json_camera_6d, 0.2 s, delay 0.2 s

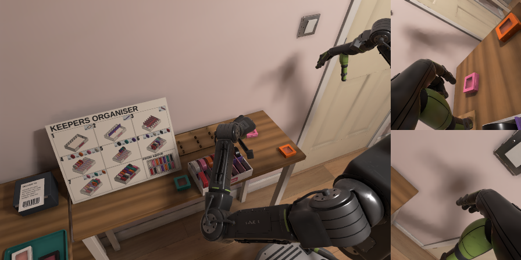R 544 -234 1032, 1 73 69, -54 -58 61, 96, tips 15 -12 123, 21 106 124, 4 106 125, -13 107 122, -28 104 102. L 197 20 1064, -1 31 95, -78 59 -20, 45, tips 15 -6 124, 15 -88 126, 7 -44 74, -10 -40 66, -21 -39 60. Base. Camera 1621, -1 -73 -69
{"right": {"position": [0.544, -0.234, 1.032], "rotation": [-0.842, 0.374, -0.388, -0.539, -0.576, 0.615], "gripper": 0.096, "thumb": [0.015, -0.012, 0.123], "index": [0.021, 0.106, 0.124], "middle": [0.004, 0.106, 0.125], "ring": [-0.013, 0.107, 0.122], "little": [-0.028, 0.104, 0.102]}, "left": {"position": [0.197, 0.020, 1.064], "rotation": [0.626, 0.743, -0.235, -0.780, 0.594, -0.198], "gripper": 0.045, "thumb": [0.015, -0.006, 0.124], "index": [0.015, -0.088, 0.126], "middle": [0.007, -0.044, 0.074], "ring": [-0.010, -0.040, 0.066], "little": [-0.021, -0.039, 0.060]}, "base": [0.000, 0.000, 0.000]}

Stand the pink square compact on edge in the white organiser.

{"right": {"position": [0.544, -0.234, 1.032], "rotation": [-0.842, 0.374, -0.388, -0.539, -0.576, 0.614], "gripper": 0.096, "thumb": [0.015, -0.012, 0.123], "index": [0.021, 0.106, 0.124], "middle": [0.004, 0.106, 0.125], "ring": [-0.013, 0.107, 0.122], "little": [-0.028, 0.104, 0.102]}, "left": {"position": [0.230, 0.009, 1.103], "rotation": [0.389, 0.912, -0.131, -0.917, 0.369, -0.149], "gripper": 0.045, "thumb": [0.015, -0.006, 0.124], "index": [0.015, -0.088, 0.126], "middle": [0.007, -0.044, 0.074], "ring": [-0.010, -0.040, 0.065], "little": [-0.021, -0.039, 0.060]}, "base": [0.000, 0.000, 0.000]}
